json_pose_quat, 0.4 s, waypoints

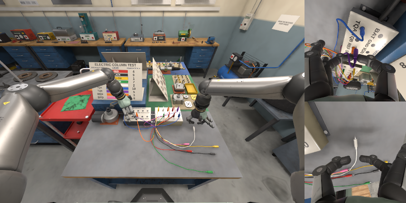R 541 -306 81, -4 -10 -99, -17 -98 10, 18, tips 0 -19 129, 23 103 129, 0 17 131, -23 102 129. L 616 150 126, 2 -28 -96, 97 25 -6, 6, tips 0 13 129, 23 -78 145, 0 -11 131, -23 -77 145. Base. Head 0 44. Camera 138 -1 690, 72 0 -70, 0 -100 0
{"right": {"position": [0.541, -0.306, 0.081], "rotation": [0.051, 0.995, -0.085, -0.014], "gripper": 0.018, "thumb": [0.000, -0.019, 0.129], "index": [0.023, 0.103, 0.129], "middle": [0.000, 0.017, 0.131], "ring": [-0.023, 0.102, 0.129]}, "left": {"position": [0.616, 0.150, 0.126], "rotation": [0.095, 0.601, 0.786, -0.108], "gripper": 0.006, "thumb": [0.000, 0.013, 0.129], "index": [0.023, -0.078, 0.145], "middle": [0.000, -0.011, 0.131], "ring": [-0.023, -0.077, 0.145]}, "base": [0.000, 0.000, 0.000], "head": [-0.001, 0.768]}

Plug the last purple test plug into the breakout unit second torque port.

{"right": {"position": [0.558, -0.311, 0.027], "rotation": [0.051, 0.996, -0.075, -0.001], "ring": [-0.023, 0.102, 0.130]}, "left": {"position": [0.617, 0.149, 0.106], "rotation": [0.095, 0.602, 0.786, -0.106], "gripper": 0.000, "thumb": [0.000, -0.005, 0.116], "middle": [0.000, 0.017, 0.109]}, "head": [-0.003, 0.769]}
